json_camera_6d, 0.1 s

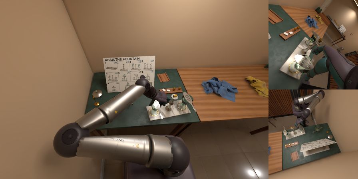R 158 88 711, 5 67 74, 98 -18 10, 89, tips 15 -6 124, 24 97 126, 6 100 125, -10 40 66, -21 39 59. Base. Camera 796, 0 -61 -79
{"arm": {"position": [0.158, 0.088, 0.711], "rotation": [-0.197, -0.724, 0.661, 0.979, -0.179, 0.096], "gripper": 0.089, "thumb": [0.015, -0.006, 0.124], "index": [0.024, 0.097, 0.126], "middle": [0.006, 0.100, 0.125], "ring": [-0.010, 0.040, 0.066], "little": [-0.021, 0.039, 0.059]}, "base": [0.000, 0.000, 0.000]}

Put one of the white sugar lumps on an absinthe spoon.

{"arm": {"position": [0.161, 0.064, 0.694], "rotation": [-0.249, -0.714, 0.654, 0.967, -0.221, 0.127], "gripper": 0.070, "thumb": [0.015, 0.004, 0.125], "index": [0.024, 0.085, 0.125], "middle": [0.006, 0.088, 0.125], "ring": [-0.010, 0.040, 0.065], "little": [-0.021, 0.039, 0.059]}, "base": [0.000, 0.000, 0.000]}
